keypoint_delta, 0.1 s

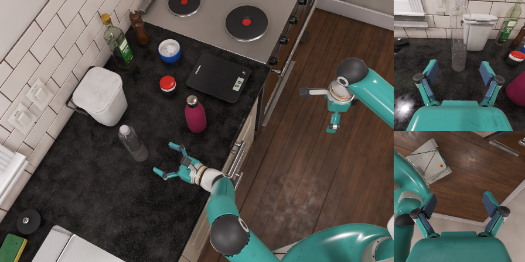R 298 1061 502, 0 100 0, 9 0 100, 96. L -224 1206 434, -86 14 48, 49 0 87, 88. Camera 1342, -8 91 40, 100 9 0

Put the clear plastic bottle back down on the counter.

done
